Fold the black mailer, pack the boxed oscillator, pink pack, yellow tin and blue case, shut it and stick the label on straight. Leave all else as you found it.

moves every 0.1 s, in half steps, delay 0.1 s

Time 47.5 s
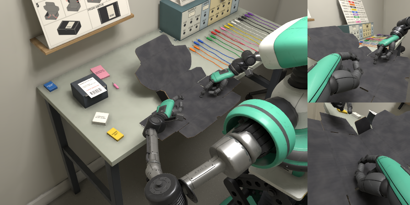C543 R564755533484596479401483498000t533577595i528608622m505540564r490537559l478537555e678707541 L524740489560571538509541409000t533422594i529390621m505460564r490462559l478463555e503697369

R503518518509476491500i495474505 L570520474506500478500
R505518516509480491500i495476504 L561518478506500481500
R503518515508478494500 L565518477508500480500
R501518519509474496500i496476504 L576522472508500474500
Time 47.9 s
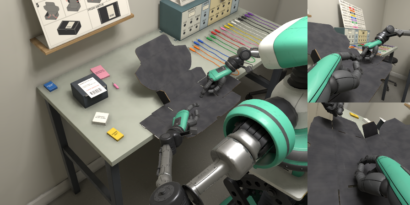C543 R563755536486597481404482479000t533577595i527607623m505540564r490537559l478537555e675710542 L540744483570557542517544412000t533422594i529390621m505460564r490462559l478463555e507699364

R500520520509470496500i496477504 L587526467509498471500e572572460
R496522522510466497500i497478504e463512510 L593536467510496470500e598588458
R496526522512464499500 L593550475511494467500e624600467
R495528524512464499500i497479504 L580572494512492469500e642608488
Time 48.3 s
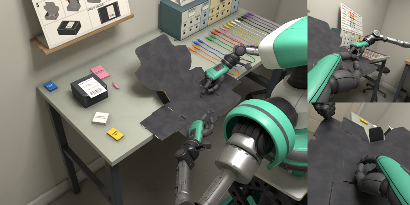C543 R561755539486598483411480460000t533577595i527606623m505540564r490537559l478537555e669712543 L557749476578541547527546415000t533422594i529390621m505460564r490462559l478463555e521714356

R495530524513464498500i497480504 L564588513510488470500e648606514
R492534523513464498500 L542586534508488477500e631594538
R494534522513468498500i497480504 L518568546506490481500e602574549
R497532517511480495500 L489524553502494489500e557548545
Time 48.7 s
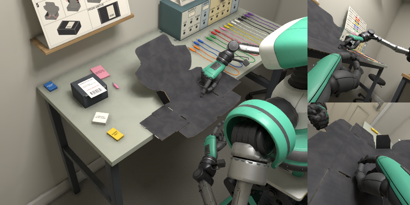C543 R559755542484597484424478438000t533577595i527609622m505540564r490537559l478537555e662715544 L570764478581520556543546422000t533422594i529390621m505460564r490462559l478463555e550734358

Ri497477505 L471482546496496495500e512520526
L471448531490496500500e472492496
R504528505i497475506 L479434518483498500500i501500500
Ri497474506 L476430515474502504500
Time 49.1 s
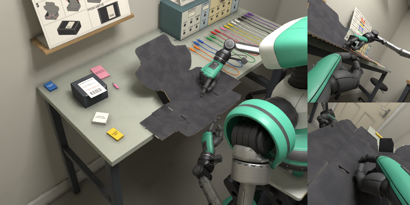C543 R558756544484597484431477432000t533577595i528612620m505540564r490537559l478537555e658716545 L567763486580517558548542423000t533422594i528392621m505460564r490462559l478463555e555740363

L470436520469506508500
Ri497473506 L469450518469508512500i502498500
Ri497473506 L472464516471508514500
Ri497473506 L475476513473506514500i502496499e372408538
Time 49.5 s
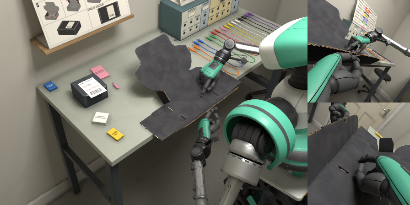C543 R558756544484597484430477432000t533577595i529612620m505540564r490537559l478537555e658716545 L563751489580531551543528414000t533422594i528393622m505460564r490462559l478463555e530729362

Ri497472506 L477484512478504511500i502497499e404418538
L479488512484504509500
L479492512486504508500
Ri497471506 L479492512485506511500
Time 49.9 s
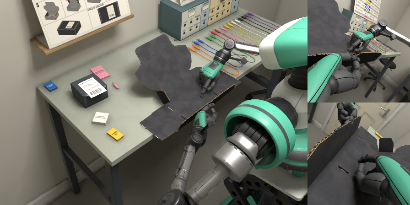C543 R558756544484597484430477432000t533577595i529612620m505540564r490537559l478537555e658716545 L559748490579544542538518409000t533422594i529391622m505460564r490462559l478463555e508712370

L473492517481510514500
Ri496470506 L464492526474512522500
L457496533470514527500i499499499
L457496536470514527500i499500499
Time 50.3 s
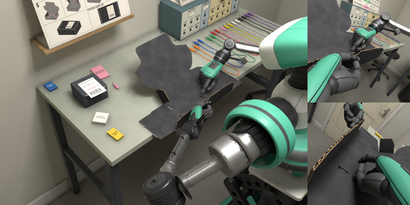C543 R558756544484597484430477432000t533577595i528611621m505540564r490537559l478537555e658716545 L554746492576556532532510406000t533422594i530390622m505460564r490462559l478463555e501702376

Ri499470506 L470498527480512520500r500500499
hold
L498506484508502501500i499499500
L510508456524500495500l501500500
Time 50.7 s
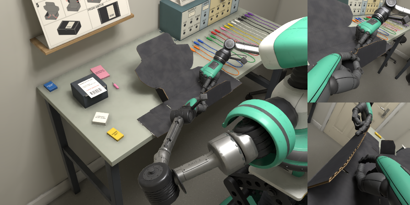C543 R558756544484597484430477433000t533577595i527611621m505540564r490537559l478537555e658716545 L548745496570569519526501403000t533422594i529391621m505460564r490462559l478463555e498702383

Ri499469505 L507514445528500494500
L499516458522500496500
L492518469514498499500
Ri500470505 L492518471512498499500e526506461
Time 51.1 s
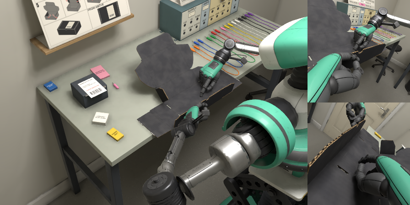C543 R558756544483597484430477433000t533577595i527610621m505540564r490537559l478537555e658716545 L550747487571563530526516405000t533422594i528390621m505460564r490463558l479463555e502698371

L493518470512500499500
L494520467512500499500
L491520467513500501500
L487522465514500499500
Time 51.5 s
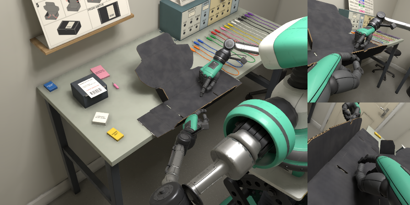C543 R557756544483597483430477433000t533577595i528610621m505540564r490537559l478537555e658716545 L548750481571560537527525407000t533422594i528390621m505460564r490463558l479463555e507699364

L487522465514500499500
L487522465514500499500
Ri499470506 L488520467513500501500
L491514477
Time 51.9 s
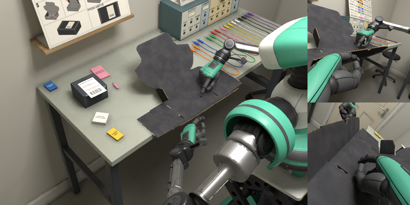C543 R557756544483597483430477433000t533577595i528610621m505540564r490537559l478537555e658716545 L545754474571556543527534410000t533422594i528390621m505460564r490463558l479463555e513700357

L495506494503500500500
hold
hold
Ri499470505
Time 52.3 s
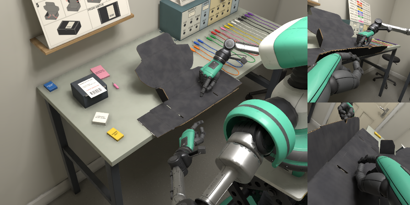C543 R558756544483597484430477433000t533577595i529610621m505540564r490537559l478537555e658716545 L544755471570555545527538412000t533422594i528390621m505460564r490463558l479463555e517702354

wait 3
L498500504
hold
L500500503
hold
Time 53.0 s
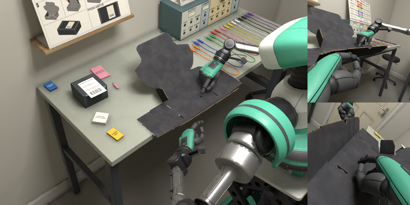C543 R557756544483597483430477433000t533577595i529610622m505540564r490537559l478537555e658716545 L544755471570555545527538411000t533422594i528390621m505460564r490463558l479463555e517702354

L500500503
L483500497498502501500e503500498
L459502488498508504500e504496495
L443504479497510507500e504494495
L438504476499512508500e505500496
